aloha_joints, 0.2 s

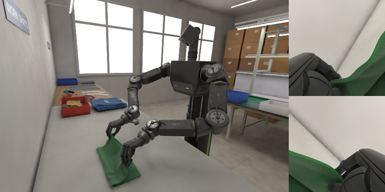R joints 73 15 -113 77 4 -55 108, 637 -19 78, 41 3 -91, 91 7 41, 0, tips 15 38 102, 19 49 106, 3 45 104, -11 42 102, -23 44 92. L joints 39 34 -61 85 -14 -55 61, 640 216 78, 42 30 -85, -90 9 -42, 0, tips 14 -36 104, 18 -48 106, 3 -45 104, -11 -40 102, -24 -41 92. Torso joints 791. Base. Camera 842 714 514, -48 -84 -24, -87 49 3
[0.674, 0.591, -1.057, 1.483, -0.251, -0.959, 1.061, 0.00, 0.014, -0.036, 0.104, 0.018, -0.048, 0.106, 0.003, -0.045, 0.104, -0.011, -0.040, 0.102, -0.024, -0.041, 0.092, 1.274, 0.265, -1.977, 1.344, 0.071, -0.966, 1.888, 0.00, 0.015, 0.038, 0.102, 0.019, 0.049, 0.106, 0.003, 0.045, 0.104, -0.011, 0.042, 0.102, -0.023, 0.044, 0.092, 0.791, 0.000, 0.000, 0.000]

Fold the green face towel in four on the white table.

[0.579, 0.603, -1.048, 1.510, -0.454, -0.939, 1.209, 0.00, 0.015, -0.053, 0.095, 0.016, -0.035, 0.101, 0.003, -0.041, 0.102, -0.011, -0.040, 0.102, -0.023, -0.041, 0.092, 1.212, 0.269, -2.009, 1.377, -0.116, -1.054, 2.020, 0.00, 0.015, 0.053, 0.095, 0.017, 0.036, 0.101, 0.003, 0.043, 0.103, -0.011, 0.042, 0.102, -0.023, 0.044, 0.092, 0.791, 0.000, 0.000, 0.000]
